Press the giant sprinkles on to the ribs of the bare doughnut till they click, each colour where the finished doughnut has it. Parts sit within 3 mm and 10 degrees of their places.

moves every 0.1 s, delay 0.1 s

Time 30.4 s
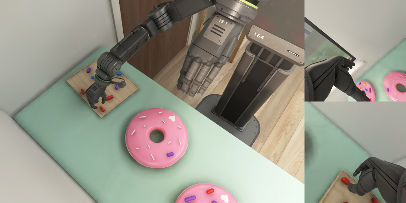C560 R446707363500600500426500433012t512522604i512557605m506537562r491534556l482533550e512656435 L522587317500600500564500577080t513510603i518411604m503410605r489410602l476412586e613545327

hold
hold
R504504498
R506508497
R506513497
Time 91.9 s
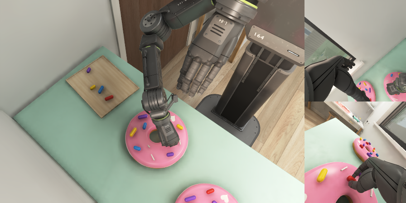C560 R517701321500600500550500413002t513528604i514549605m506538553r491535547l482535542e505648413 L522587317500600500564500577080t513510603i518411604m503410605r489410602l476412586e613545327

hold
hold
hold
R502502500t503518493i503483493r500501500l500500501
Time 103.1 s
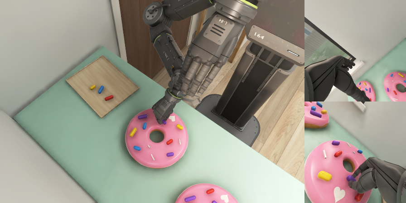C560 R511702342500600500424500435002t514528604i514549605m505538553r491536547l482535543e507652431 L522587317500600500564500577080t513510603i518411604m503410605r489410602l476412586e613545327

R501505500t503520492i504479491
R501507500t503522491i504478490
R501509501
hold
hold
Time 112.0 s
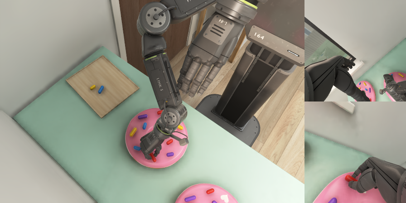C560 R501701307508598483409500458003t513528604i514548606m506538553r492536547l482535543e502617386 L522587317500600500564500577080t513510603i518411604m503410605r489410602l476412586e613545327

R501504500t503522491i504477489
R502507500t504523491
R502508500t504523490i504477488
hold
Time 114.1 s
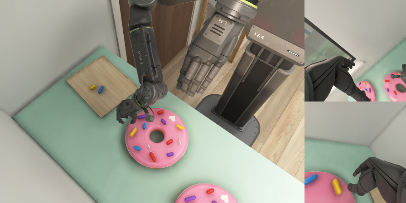C560 R471693345499599489401501514013t512522604i513557606m505537560r492533555l482533549e493609409 L522587317500600500564500577080t513510603i518411604m503410605r489410602l476412586e613545327

R450499566504523500500m500500502e496499536
R450499566504523499500e498499536
R450499566504523499500e499502531
R450500566504523499500e500501526
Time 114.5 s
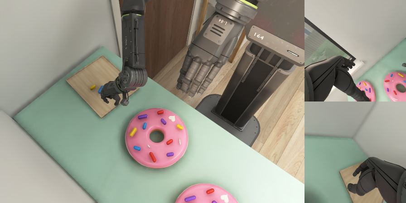C560 R456693363498600493406501535012t512522604i513557606m505536562r492533555l482533550e492609422 L522587317500600500564500577080t513510603i518411604m503410605r489410602l476412586e613545327

R450503566504523499500
R452512563503523499500
R456523559503523499500
R467532545503523499500
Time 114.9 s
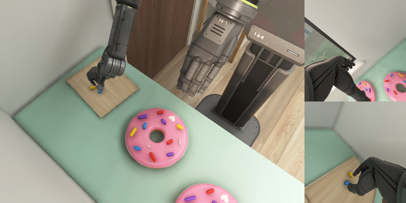C560 R441697384499600497418501558012t512522604i513557606m505537562r492533555l482533550e493611427 L522587317500600500564500577080t513510603i518411604m503410605r489410602l476412586e613545327

R480535528503522499500
R491527514503516499500
R497517505502510500500
hold
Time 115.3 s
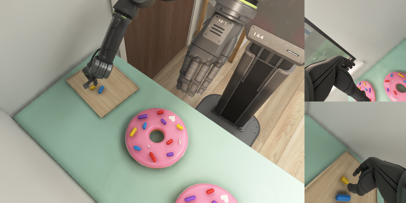C560 R435706391500600500431500573012t512522604i513557606m505537562r492533555l482533550e493618421 L521587317500600500564500577080t513510603i518411604m503410605r489410602l476412586e613545327

hold
hold
hold
hold
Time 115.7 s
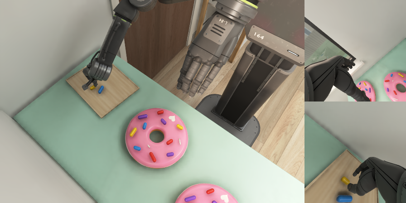C560 R435707391500600500432500574012t512522604i513557606m505537562r492533555l482533550e493619420 L522587317500600500564500577080t513510603i518411604m503410605r489410602l476412586e613545327

hold
R499503498
R497508496
R497512496
R499514497t500501501i500496500
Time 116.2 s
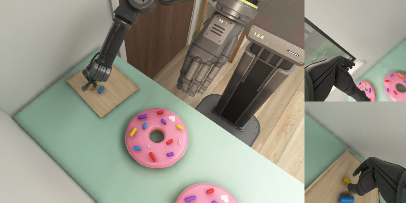C560 R434709390500600500432500574012t512522604i513557606m505537562r492533555l482533550e494621417 L522587317500600500564500577080t513510603i518411604m503410605r489410602l476412586e613545327

R501511499t500504501i500494500
R502507500t500504500i500494500
R502503500499500500500t500506500i500493500
Rt500506500i501494500
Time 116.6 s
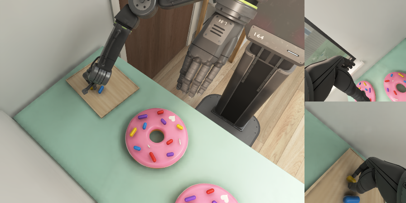C560 R434713390500600500432500574005t513526605i513550606m505537562r492533555l482533550e494624416 L522587317500600500564500577080t513510603i518411604m503410605r489410602l476412586e613545327

Rt500505500i501493500
Rt500504499i501494498
Rt501508497i502490496m500500498r500501498l500500499
Rt501513495i502487494m500500497r500500497l500500498
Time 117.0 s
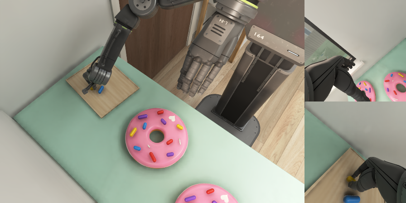C560 R434713390500600500432501574003t512527605i514548606m505537561r492534554l482533549e494624416 L522587317500600500564500577080t513510603i518411604m503410605r489410602l476412586e613545327

Rt502513495
Rm500500497r500500498l501500498
R501497501500499500500t502512496r500500498l501500498
R501488501500493500500m500500497r500500498
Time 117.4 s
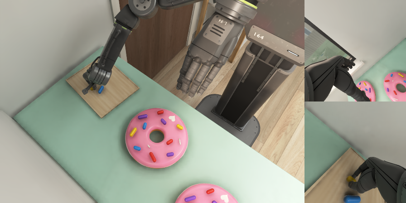C560 R434713390500600500432501573003t513527604i513548605m505537558r492534552l483533547e494624416 L522587317500600500564500577080t513510603i518411604m503410605r489410602l476412586e613545327

R502475499500487500500
R508457492500479501500m500500497r500500498l500500498
R517446483500474500500
R532451467500470500500
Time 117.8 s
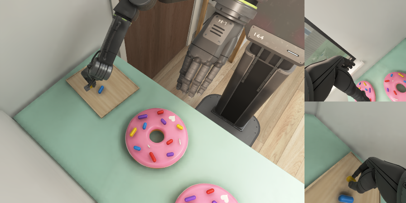C560 R435702388500600500420500560003t513527604i513547605m505537555r492533550l483533545e493616425 L521587317500600500564500577080t513510603i518411604m503410605r489410602l476412586e613545327

R545464452500469500500i502489496m500501498r499501498l500501499
R554479441500468500500
R557490435500468500500e499492485
R559496433500468500500e499496476
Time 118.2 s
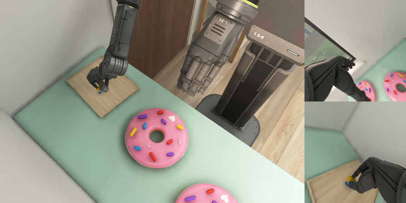C560 R450694372500600500404500529003t513527604i514548605m505538553r491534548l482534544e493611427 L522587317500600500564500577080t513510603i518411604m503410605r489410602l476412586e613545327

R560498433500468500500r500501499l500501499e499496467
R561499434500468500500
R561499434500468500500
R561499434500468499500e504501459
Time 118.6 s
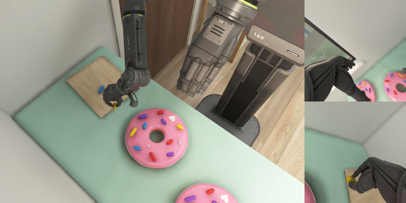C560 R470693348499600501400499490003t513527604i514548605m505538553r492535547l482535543e493610417 L522587317500600500564500577080t513510603i518411604m503410605r489410602l476412586e613546327

R560499434499468499500e506500456
R559500435499468499500
R557502437499469500500
R550504446500471500500
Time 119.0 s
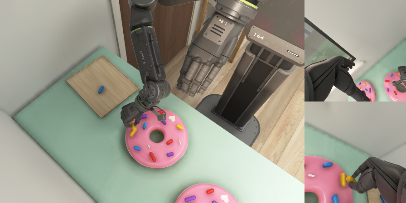C560 R488694327500600500410500457003t513527604i514548605m505538553r492535547l482535543e495611403 L522587317500600500564500577080t513510603i518411604m503410605r489410602l476412586e613545327

R540507458500474500500e510504469
R526507474499481500500
R513505486499489500500
hold
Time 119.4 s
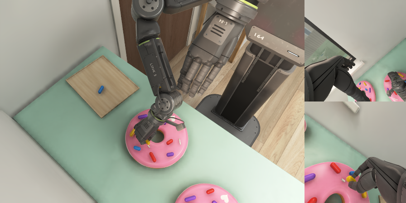C560 R496696318500600500420500440003t513527604i514548605m505538553r492535547l482535543e497612395 L522587317500600500564500577080t513510603i518411604m503410605r489410602l476412586e613545328

hold
R502500500
hold
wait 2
R503504499500502500500
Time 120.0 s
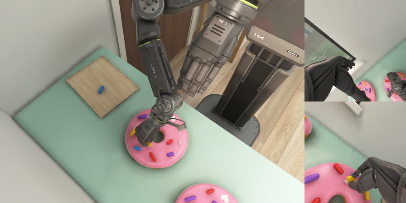C560 R496696318500600500421500439003t513527604i514548605m505538553r492535547l482535543e497612395 L522587317500600500564500577080t513510603i518411604m503410605r489410602l476412586e613545327

R504509497500505500500
R504511497
R503510498
R502508499
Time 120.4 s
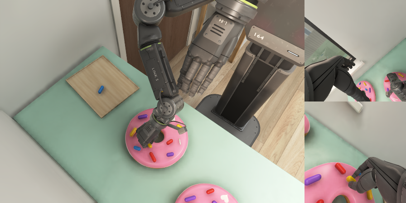C560 R497700317500600500418500443003t513527604i514548605m505538553r492535547l482535543e498615393 L522587317500600500564500577080t513510603i518411604m503410605r489410602l476412586e613545327

R502507500
hold
hold
hold
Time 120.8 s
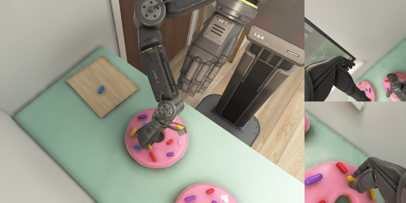C560 R497701317500600500418500443003t513527604i514548605m505538553r492535547l482535543e499616392 L522587317500600500564500577080t513510603i518411604m503410605r489410602l476412586e613545327

hold
R501498500
R501495500
R501494501
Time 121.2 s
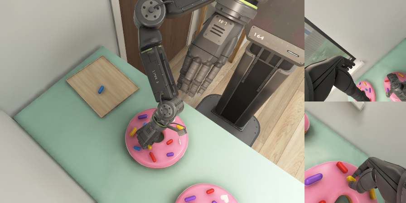C560 R497701317500600500418500443003t513527604i514548606m505538553r492535547l482535543e499616392 L521587317500600500564500577080t513510603i518411604m503410605r489410602l476412586e613545327

R501496501
R501500501
R500502500
R500503500
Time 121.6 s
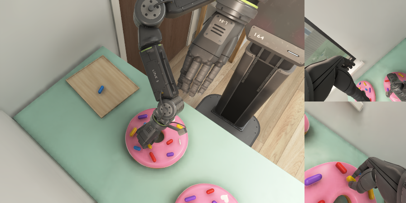C560 R497701317500600500418500443003t513527604i514548606m505538553r492535547l482535543e499616393 L522587317500600500564500577080t513510603i518411604m503410605r489410602l476412586e613545327

R501503500
hold
R502501501
Rt503512497r500501499
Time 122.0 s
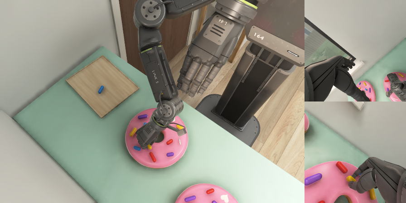C560 R497701317500600500418500443003t513527604i514548606m505538553r492535547l482535543e499616392 L522587317500600500564500577080t513510603i518411604m503410605r489410602l476412586e613545327

hold
hold
Rt501506498i501494498
Rt499500500i500499500r500499500
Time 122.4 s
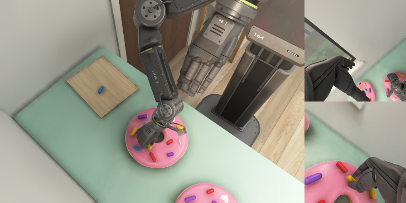C560 R497701317500600500418500443004t513527605i514549606m505538553r492536547l482535543e499616393 L522587317500600500564500577080t513510603i518411604m503410605r489410602l476412586e613545327

Rt500499500i500501500
Rt500498500i500501500
Rt500498500i500502500
Rt500497500i500503500
R501499500t500497500i499506500m500499503r500500503l500499503
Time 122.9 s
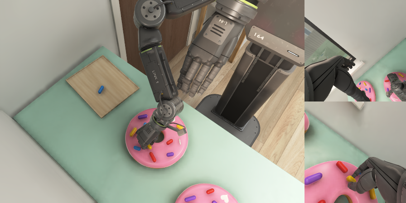C560 R497702317500600500418500443008t513524605i514551606m505538553r492535547l482535543e499616393 L522587317500600500564500577080t513510603i518411604m503410605r489410602l476412586e613545327

Rt499499500r500499503
Rm500499506r500499506l501498503
Rm500500504l500499504
R502495500m500501503r500500502l500499503
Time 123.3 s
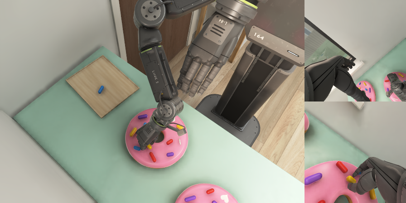C560 R497701317500600500418500443011t512523605i513556606m505537559r492534552l482533547e499616392 L522587317500600500564500577080t513510603i518411604m503410605r489410602l476412586e613545327

R502489499m500500502r500500502l500500503
R502486499t500506500i500493500m500500503r500500503
R502487499
Rt500506500i501492500m500500502r500500501
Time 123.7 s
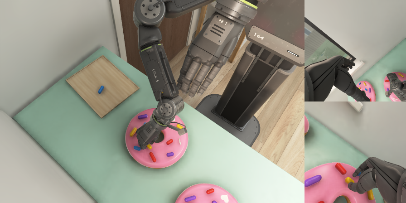C560 R497698317500600500418500443003t512528605i513551606m505537562r492534556l482533550e498615393 L522587317500600500564500577080t513510603i518411604m503410605r489410602l476412586e613545327

R502497500t500505500i501492499
R501501500t500505500i501492499
R501503500t500505500
R501505500t500506500
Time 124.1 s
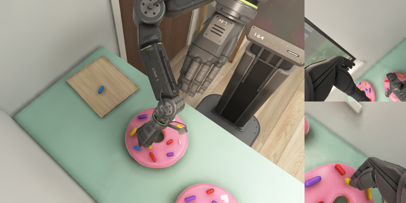C560 R497698317500600500418500443000t512533605i514544606m505537562r492534555l482533550e498615393 L522587317500600500564500577080t513510603i518411604m503410605r489410602l476412586e613545327

R502506500t501506498i501493498e502502496
R502508501t501513495i502487495m500500498r500500498l500500498e503503494
R501509501t502519492i504480491m500500497
R501511501t502513495i503486494r500500497l501500498
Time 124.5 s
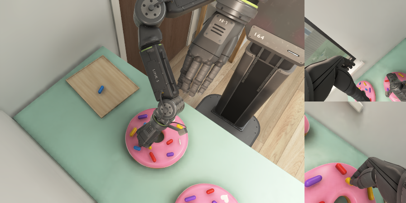C560 R497699317500600499418499443000t511535605i514542605m505537560r492534554l482533548e499615392 L522587317500600500564500577080t513510603i518411604m503410605r489410602l476412586e613545327

R501512501t502509497i502491496m500500497l501501498
R501512501r500501498
Ri502491497
hold
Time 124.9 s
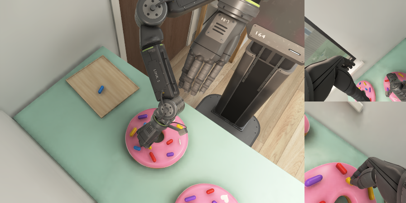C560 R497700317499600499418499443000t512535604i515543605m505537558r492534552l482534546e499615392 L522586317500600500564500577080t513510603i518411604m503410605r489410602l476412586e613545327

R500512500
hold
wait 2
R501502501t501504499i500495499
R501494501t501500500i500499500
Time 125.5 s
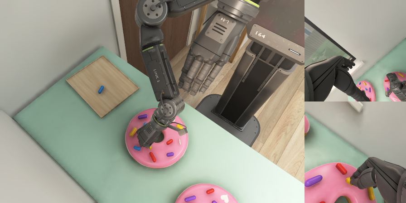C560 R497700317500600499418499443000t511535604i515542605m505537558r492534551l482534546e499615392 L522587317500600500564500577080t513510603i518411604m503410605r489410602l476412586e613545327

R501491501t500499500i500501500
R501490501500501500500t500498500i500502501
R500485504500506500500t500498500i500505501
R496482510500512500500t501492500i499511501m500500502r500500502l500500501
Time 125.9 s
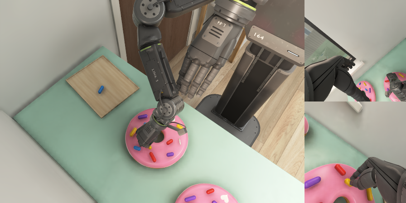C560 R497697317500600500417500444000t511532605i515543606m505537558r492534551l482534546e498614393 L521587316500600500564500577080t513510603i518411604m503410605r489410602l476412586e613545327

R484484526500516500500t501488500i498514500m500500503r500499502l500499502e493489516
R470490542500519500500t501491500m500500504r500499502l500499502
R461496555500519500500r500500502l500499502
R456498562501520500500i499502500e488496548
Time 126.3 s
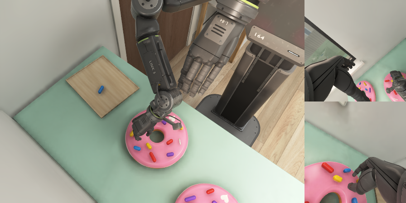C560 R487693330500600499407500463012t512522605i514557606m505537562r492534554l482533549e495611401 L522587317500600500564500577080t513510603i518411604m503410605r489410602l476412586e613545327

R455499565501520500500l500500501e490495550
R455499565501520500500l500500501e493496549 Le498500499
R456499565500520500500e496499548
R456499564500520501500e498497546
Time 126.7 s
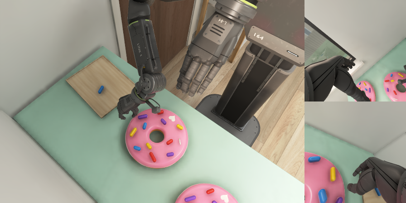C560 R475693348501600500402501481013t512521605i513557606m505537562r492534555l482533550e493610418 L522587317500600500564500577080t513510603i518411604m503410605r489410602l476412586e613545327

R455500565500520501500r500500501
R455500565501520500500
R455500565501520500500
R456503564501520500500
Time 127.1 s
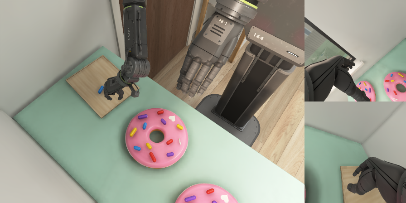C560 R460693368501600500400501503013t512521605i513557606m505537562r492534556l482533550e493610432 L522587317500600500564500577080t513510603i518411604m503410605r489410602l476412586e613546327

R458512562500520501500
R462522557500520501500
R471532543501520501500
R482535528501519501500
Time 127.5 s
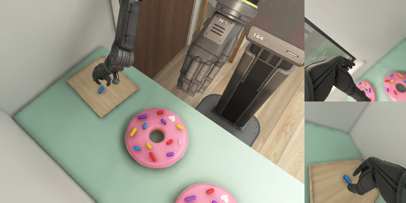C560 R447699387501600500403501525013t512521605i513557606m505537562r492534556l482533550e495613439 L522587317500600500564500577080t513510603i518411604m503410605r489410602l476412586e613546327

R491528514501514501500
R497517506
R500507502500504500500
hold
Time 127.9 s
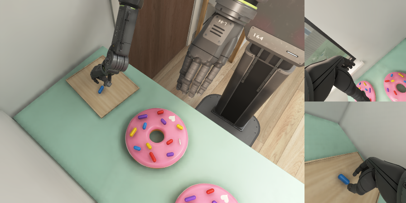C560 R444707390500600500407500537013t512521605i513557606m505537562r492534556l482533550e494616435 L522587316500600500564500577080t513510603i518411604m503410605r489410602l476412586e613546327

hold
hold
hold
R499504494
R497508490
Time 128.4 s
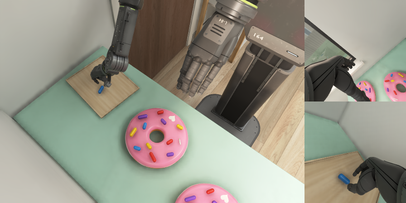C560 R444707390500600500407500537013t512521605i513557606m505537562r492534556l482533550e494616434 L522587317500600500564500577080t513510603i518411604m503410605r489410602l476412586e613546327

R497512490
R499514494t500503500i500496500
R500511498t500506500i500494500
R501508500i500493500
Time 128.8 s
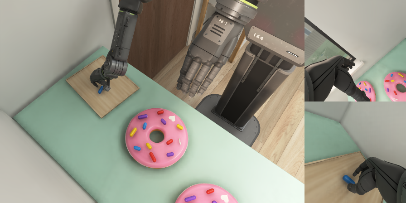C560 R443711387501600500407500537011t513523605i513555606m505537562r492534556l482533550e494619430 L522587317500600500564500577080t513510603i518411604m503410605r489410602l476412586e613546327

Rt500505500i500493500
Rt500505500i501493500
Rt500502499i501496499
R502500500t500506498i501492497m500500499r500500499l500500499
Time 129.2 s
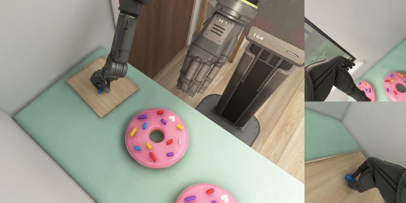C560 R443712387500600500407500537003t513527605i513550607m505537562r492534556l482533550e494620429 L522587317500600500564500577080t513510603i518411604m503410605r489410602l476412586e613546327

Rt501511496i502488495m500500497r500500497l500500498
Rt501513496i502488495l501500498
Rm500500497r500500498l501500498
Rm500500497r499500498l501501498
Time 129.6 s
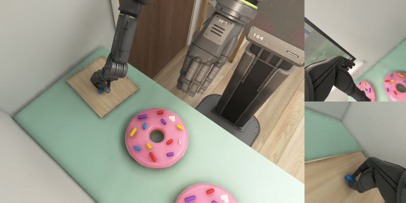C560 R443713387500600500407500537002t512527604i513548605m505537559r492534553l483533548e494620429 L522587317500600500564500577080t513510603i518411604m503410605r489410602l476412586e613546327

R501497500500499501500r499500498
R501488500500497501500
R503475499500494501500t502513496m500500497r500500498l500500498
R510458494500492500500
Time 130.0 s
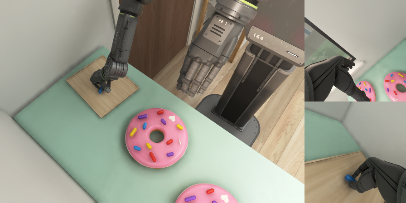C560 R443710387500600500406500535002t512527604i513548605m506537556r491534551l482534546e494618431 L522587317500600500564500577080t513510603i518411604m503410605r489410602l476412586e613546327

R520446486500491500500e501474521
R536451474500491500500m500500498r500501498l500500498
R550464463500491500500
R561480455500491500500
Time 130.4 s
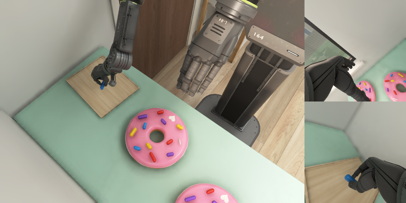C560 R454695379499600500403499524002t513528604i513548605m506537553r492535548l482534544e494612437 L522587317500600500564500577080t513510603i518411604m503410605r489410602l476412586e613545327

R566490451500491500500
R568496449500491500500m500501499r500501499l500501500e496503463
R569499449500491499500e496500455
R569500449500491499500e498493443 Le498501500
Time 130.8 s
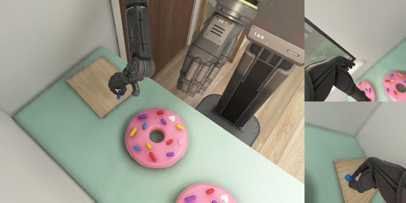C560 R475693363499600500401499515003t513528604i513548605m506538552r492536548l482534543e493612427 L522587317500600500564500577080t513510603i518411604m503410605r489410602l476412586e613545327

R569499450500490499500e502488435
R568498450500490500500e507484429
R568499450500491500500e513485425
R568499450500491500500e521485423
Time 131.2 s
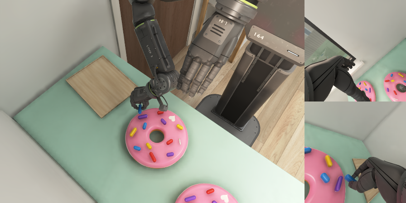C560 R496693346499600500400499504003t513528604i513548605m506538552r492536548l482534543e494608406 L522587317500600500564500577080t513510603i518411604m503410605r489410602l476412586e613545327

R568499450500491500500e528487423
R569500450500491499500e537485422
R567501451500490499500e545483424
R558504458500490500500e543488437
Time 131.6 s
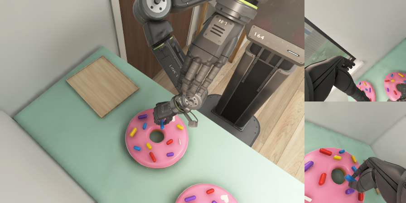C560 R515694332500600500400500495003t513528604i513548605m506538552r492536548l482534543e504603381 L522587317500600500564500577080t513510603i518411604m503410605r489410602l476412586e613545327

R546506467500491500500e535497455
R530507480
R516505490499496499500
R507503496
